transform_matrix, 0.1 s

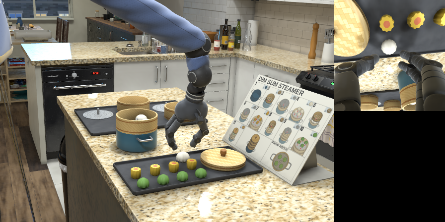R 812 -431 73, -9 27 -96, -99 -8 7, 48, tips 0 -36 177, 15 35 179, -15 35 179. Base. Camera 501 -1705 583, 18 94 -29, 98 -18 3
matrix: 0.059 -0.994 -0.092 0.812 -0.958 -0.082 0.275 -0.431 -0.281 0.072 -0.957 0.073; gripper: 0.048; thumb: 0.000 -0.036 0.177; index: 0.015 0.035 0.179; middle: -0.015 0.035 0.179
base: 0.000 0.000 0.000

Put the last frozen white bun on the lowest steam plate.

matrix: 0.061 -0.994 -0.087 0.811 -0.959 -0.082 0.271 -0.430 -0.276 0.067 -0.959 0.056; gripper: 0.049; index: 0.015 0.035 0.178
